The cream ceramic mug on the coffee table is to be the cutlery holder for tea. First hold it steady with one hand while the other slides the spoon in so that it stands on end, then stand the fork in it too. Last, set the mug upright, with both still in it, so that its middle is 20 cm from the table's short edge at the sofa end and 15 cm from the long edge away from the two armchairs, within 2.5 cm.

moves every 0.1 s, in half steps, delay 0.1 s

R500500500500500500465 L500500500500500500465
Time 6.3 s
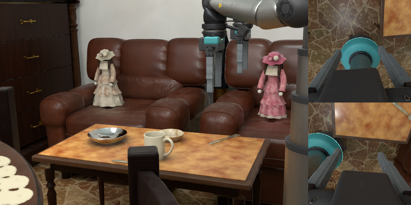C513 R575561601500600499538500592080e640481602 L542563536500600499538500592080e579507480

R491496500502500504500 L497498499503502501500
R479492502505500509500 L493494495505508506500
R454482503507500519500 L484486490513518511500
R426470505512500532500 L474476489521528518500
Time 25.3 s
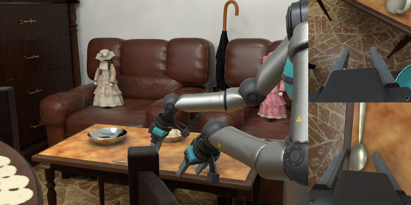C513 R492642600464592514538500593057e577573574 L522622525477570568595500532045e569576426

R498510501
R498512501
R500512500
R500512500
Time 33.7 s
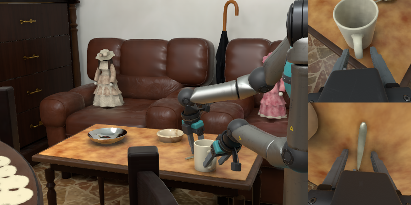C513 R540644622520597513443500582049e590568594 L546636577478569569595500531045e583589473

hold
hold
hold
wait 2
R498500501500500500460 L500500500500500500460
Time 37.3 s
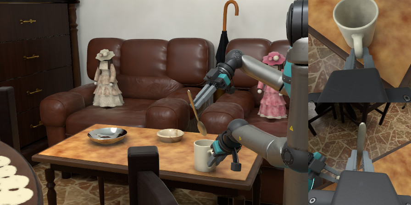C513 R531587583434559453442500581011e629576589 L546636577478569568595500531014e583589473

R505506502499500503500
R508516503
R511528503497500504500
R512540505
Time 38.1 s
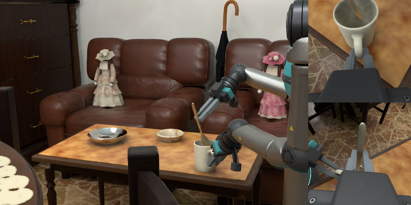C513 R535602585433557452442500582011e635579583 L546636577478569568595500531014e583589473

R508548507
R507542505
R506534503
R506526503
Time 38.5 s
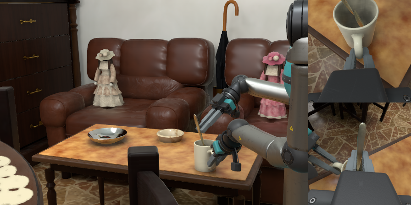C513 R537611586433557452442500582011e635580581 L546636577478569568595500531014e583589473

R504518503
R501512502
R501508502
hold
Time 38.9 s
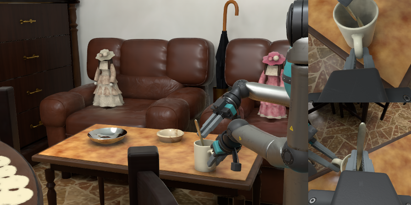C513 R537614587433557452442500582011e635580580 L546636577478569568595500531014e583589473

R500500500
hold
hold
R500500500500500500525
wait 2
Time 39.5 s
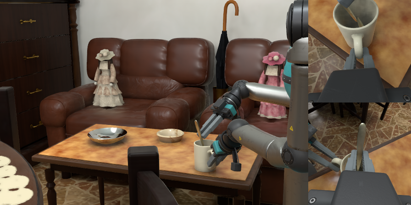C513 R537614587433557453442500582016e635580580 L546636577478569568595500531014e583589473

hold
hold
hold
R503496501
R507492505
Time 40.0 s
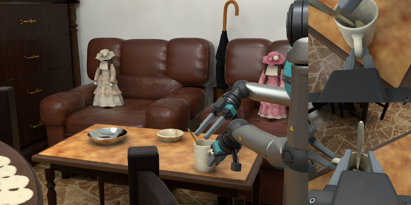C513 R537614587433557453442500582036e635580580 L546636577478569568595500531014e583589473

R515482510e508498503
R524470517e514494506
R531468524504498498500
R533474537505498493500
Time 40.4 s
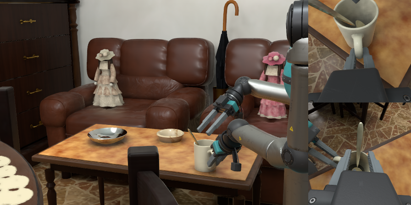C513 R541609590433557453442500582036e639578582 L546636577478569568595500531014e583589473

R533488555512498485500
R534512573522496473500
R531530590531494464500
R530540597535494459500
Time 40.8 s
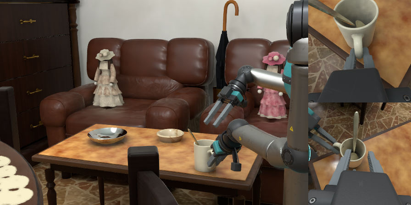C513 R548609603444572459440498580036e638571593 L546636577478569568595500531014e583589473

R531544603539494457500
R531544603539494457500
R532542605539494457500
R535540606538494455500
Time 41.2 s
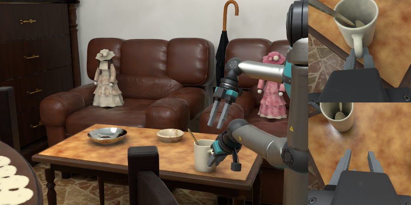C513 R555619625472594480435497576036e630562605 L546636577478569568595500531014e583589473

R535538606539494457500
R535538606539494457500
R532538601539494457500
R529538598537494458500
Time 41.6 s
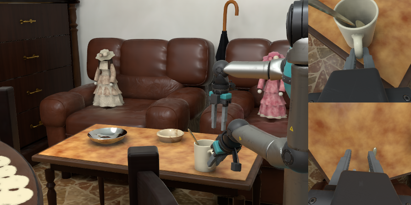C513 R563627648505600507430498572036e616559609 L546636577478569568595500531014e583589473

R524538580530494466500
R516542557522496477500
R508540532513498486500
R501530511506498495500
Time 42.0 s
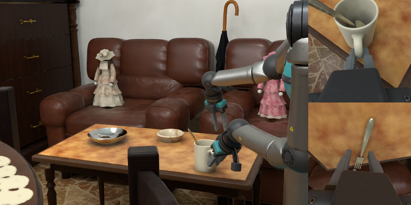C513 R568635664526593526428500569036e601559607 L546636577478569568595500531014e583589473

R497518499
hold
hold
R499502498
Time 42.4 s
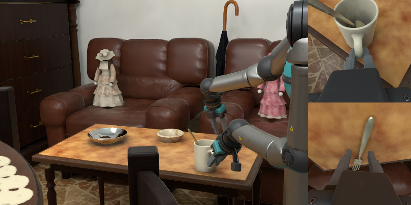C513 R568638664527592528427500569036e600560606 L546636577478569568595500531014e583589473

hold
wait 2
R498504501
R498508501
R497510499
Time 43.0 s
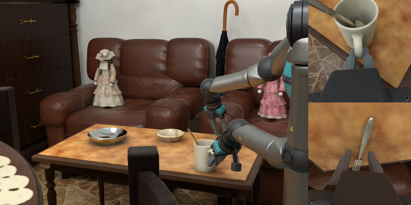C513 R567639664526592528427500569036e599560606 L546636577478569568595500531014e583589473

R497510499
R497510499
R498510501
R498510501
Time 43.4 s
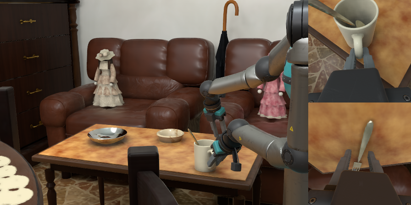C513 R567641664526592528427500569036e597560605 L546636577478569568595500531014e583589473

R498510501502502499500
R500510500
R500510500500500500500
R500510500
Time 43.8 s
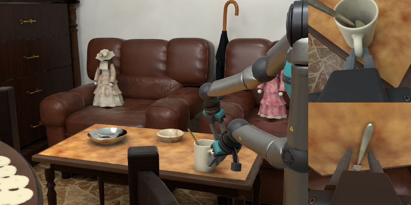C513 R567643664527592528428500569036e594560604 L546636577478569568595500531014e583589473

R499512498
R500500500 L500500500
hold
hold
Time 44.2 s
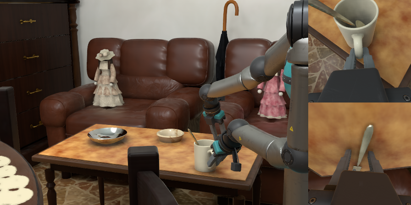C513 R567644664527592528428500569036e593560604 L546636577478569568595500531014e583589473

hold
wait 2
R500500500500500500464
hold
hold
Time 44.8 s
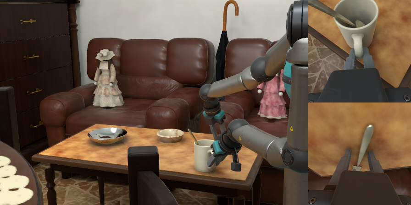C513 R567644664527592528428500569028e594560604 L546636577478569568595500531014e583589473

hold
hold
hold
hold
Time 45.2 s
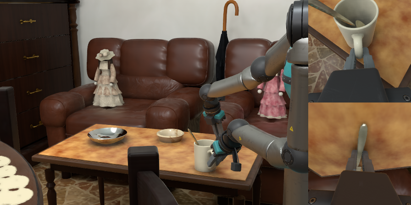C513 R567644664527592528428500569010e594560604 L546636577478569568595500531014e583589473

R500496500
R500488500
R497472495499500503500
R493458486496502505500
R487448466489502510500
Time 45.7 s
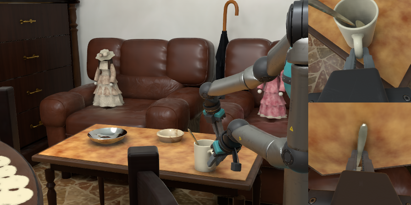C513 R566641664526592528428499569010e598560605 L546636577478569568595500531014e583589473

R477442442484502517500
R472442424478502523500
R469444415474504525500
R466444409474504527500
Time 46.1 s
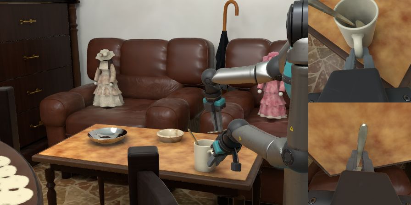C513 R562629653515597518429498570010e611560608 L546636577478569568595500531014e583589473

R463442409472504528500
R464442410472504528500
R464442410474502527500
R464442410474502527500
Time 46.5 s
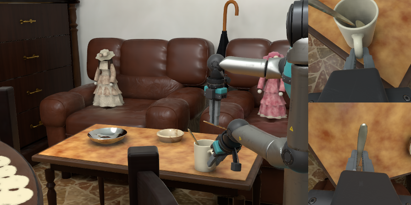C513 R554615631493600497432497573010e622560608 L546636577478569568595500531014e583589473

R463442409472504528500
R463440409472504528500
R464440410474504527500
R464440410474504527500e504530473
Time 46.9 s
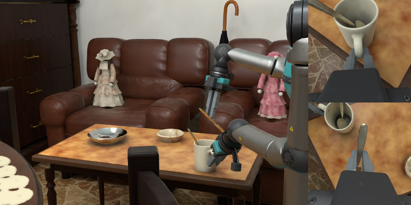C513 R547602612472594479434497575010e626563605 L546636577478569568595500531014e583589473

R464438410472502528500
R467442416474502527500
R469446419475502526500
R474462432479502520500
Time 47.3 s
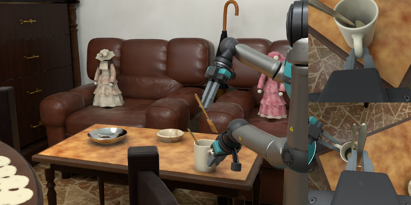C513 R539589593453580463436499577010e627570598 L546636577478569568595500531014e583589473

R480484454485502515500
R489502474493502508500
R497512490497500504500
R499512498
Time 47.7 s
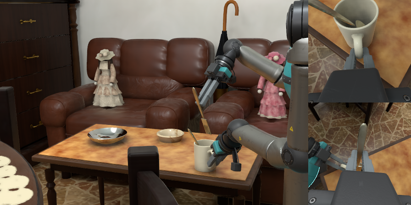C513 R536586584446572457437500578010e627573594 L546636577478569568595500531014e583589473

hold
hold
hold
R503504501
R505510502503500496500
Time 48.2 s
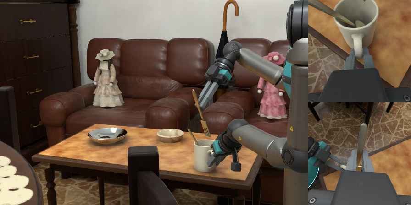C513 R536588584446572456437500578010e627574594 L546636577478569568595500531014e583589473

R505522502
R506532503503502496500
R506542503e509512482
R504546503
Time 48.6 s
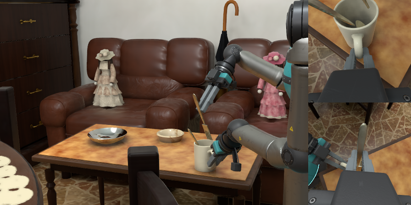C513 R537593585447574458438500578010e629575592 L546636577478569568595500531014e583589473

R505550504502500499500
R506548503
R505546504
R504540503
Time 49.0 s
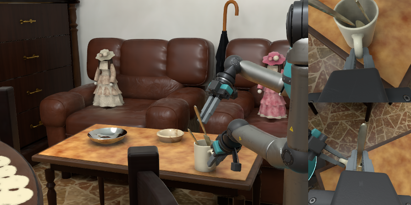C513 R538604585448574458437500578010e631577589 L546636577478569568595500531014e583589473

R504530503
R503518501
R501508502
hold
